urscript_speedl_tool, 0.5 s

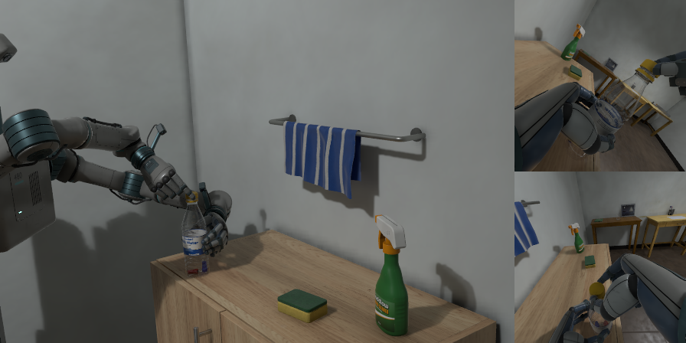R -190 345 1379, 64 74 18, 27 0 -96, 6, tips 16 31 121, 16 71 123, 7 33 70, -8 29 65, -17 31 56. L -184 470 1381, -64 23 -74, -76 1 65, 55, tips 15 -15 122, 20 -86 123, 4 -83 123, -12 -84 120, -28 -84 106. Camera 561, -1 21 98, 100 5 0

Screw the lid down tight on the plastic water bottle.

speedl(in_tool([0.001, -0.005, 0.002, -0.49, -0.01, 0.55]), a=5) # right
rq_move(255) # right
set_thumb([0.001, 0.002, -0.001]) # right
set_index([0.000, 0.000, 0.000]) # right
set_middle([0.000, 0.000, 0.000]) # right
set_ring([0.000, 0.000, 0.000]) # right
set_little([0.000, 0.000, 0.000]) # right
speedl(in_tool([0.000, 0.000, 0.000, 0.00, 0.00, 0.00]), a=5) # left
rq_move(144) # left
set_thumb([0.000, 0.000, 0.000]) # left
set_index([0.000, 0.000, 0.000]) # left
set_middle([0.000, 0.000, 0.000]) # left
set_ring([0.000, 0.000, 0.000]) # left
set_little([0.000, 0.000, 0.000]) # left
